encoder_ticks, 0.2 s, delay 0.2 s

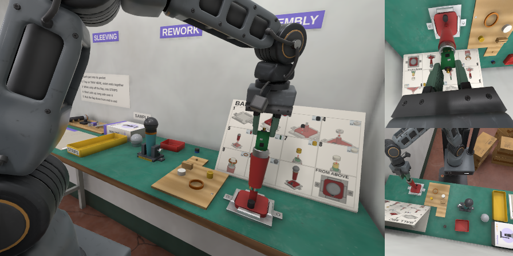R joints 49 13 89 10 69 -50, 394 -335 222, 24 -2 -97, 4 100 -1, 28. Torso joints 377. Base. Camera -63 -305 319, 92 31 -25, 34 -94 7
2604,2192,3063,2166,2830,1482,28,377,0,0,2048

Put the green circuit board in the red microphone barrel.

2604,2199,3101,2169,2785,1473,23,377,0,0,2048
